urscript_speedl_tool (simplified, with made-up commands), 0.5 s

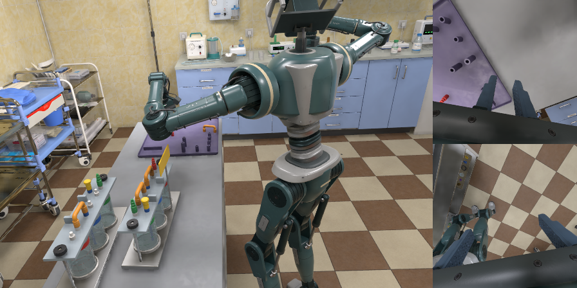R 420 391 1558, 0 100 0, 78 0 63, 110. L -251 555 1246, 1 100 1, -67 1 -74, 29. Base. Camera 731, -3 46 89, 100 5 0

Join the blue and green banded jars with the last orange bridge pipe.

right: speedl(in_tool([0.000, 0.000, 0.000, 0.00, 0.00, 0.00]), a=5)
right: rq_move(0)
left: speedl(in_tool([-0.057, -0.230, 0.042, 0.00, -0.01, -0.39]), a=5)
left: rq_move(189)
set_base([0.000, 0.000, 0.000])
